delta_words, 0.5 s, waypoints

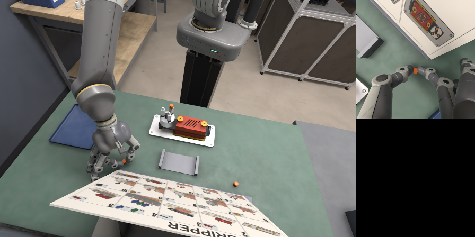R -143 600 243, 16 96 -25, -84 0 -54, 8, tips 0 -17 175, 30 112 167, 0 14 177, -30 112 167. Base. Camera 641, 7 80 59, 100 -9 0

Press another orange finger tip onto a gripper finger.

R right 27 up 68 away 87 ccw 13 close 8t500521490i500488507m500467482r500487507 B500500500
